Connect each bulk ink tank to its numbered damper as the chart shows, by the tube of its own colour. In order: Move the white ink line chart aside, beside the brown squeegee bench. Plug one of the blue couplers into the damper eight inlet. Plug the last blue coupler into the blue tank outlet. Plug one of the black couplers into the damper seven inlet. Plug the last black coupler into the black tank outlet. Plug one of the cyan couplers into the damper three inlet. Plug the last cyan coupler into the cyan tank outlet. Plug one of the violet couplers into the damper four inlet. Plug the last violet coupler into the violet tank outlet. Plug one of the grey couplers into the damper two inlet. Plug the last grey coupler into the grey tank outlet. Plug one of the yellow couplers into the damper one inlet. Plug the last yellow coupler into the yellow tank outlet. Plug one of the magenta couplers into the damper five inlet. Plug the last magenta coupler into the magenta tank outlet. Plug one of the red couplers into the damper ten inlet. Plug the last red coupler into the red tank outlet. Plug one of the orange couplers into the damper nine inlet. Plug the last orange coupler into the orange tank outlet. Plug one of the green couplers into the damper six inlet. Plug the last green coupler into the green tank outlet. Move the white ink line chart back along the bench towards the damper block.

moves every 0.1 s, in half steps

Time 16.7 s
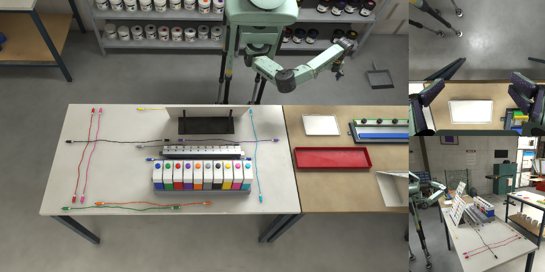C560 R689826540500600500600500499120e612784497

B508534504
B507532504
B507529504
B507527503
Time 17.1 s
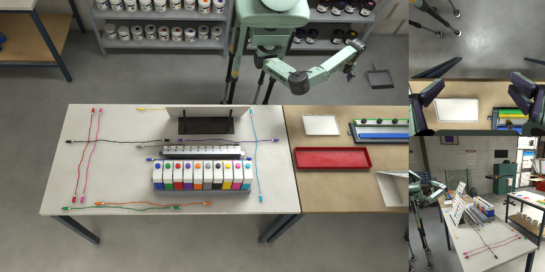C560 R704826538500600500600500500120e628784494

B507525503
B506523503
B505520503
B504518502
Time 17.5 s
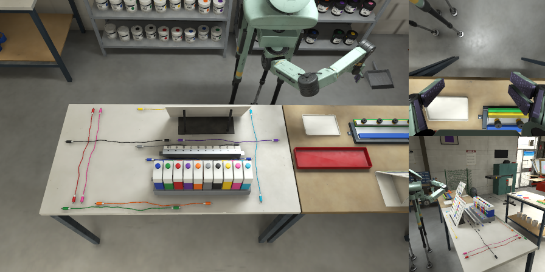C560 R715826536500600500600500501120e639784491

B503515501
B503512501
B503509501
B502506501
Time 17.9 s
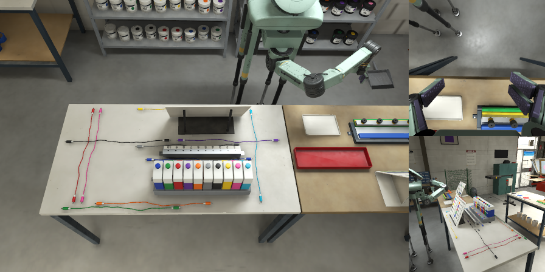C560 R721826535500600500600500502120e645784490

hold
hold
hold
hold
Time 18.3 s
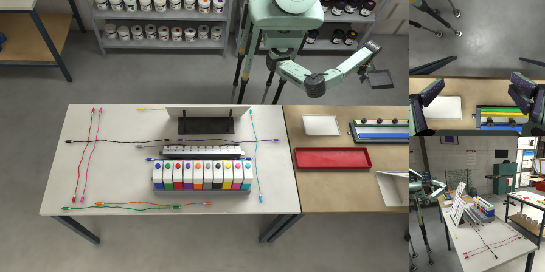C560 R721826535500600500600500502120e645784490

hold
R509492491502506494460
R517480480504514488460
R531464463506522477460
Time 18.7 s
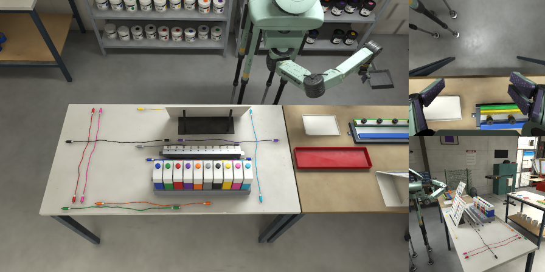C560 R723824533504600501600496497117e644784489

R543450449507530469460
R550434432510540461460
R550424425515544457460e459522481
R546416417517542455460e467538477
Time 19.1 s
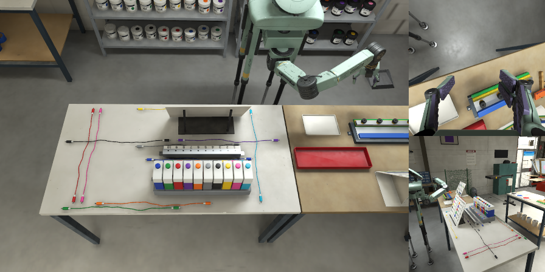C560 R733811519532595504590471469084e635785486

R541416414517540455466e464530482
R532412412515540457500e459516489
R521410414515538457500
R514410414516534460500
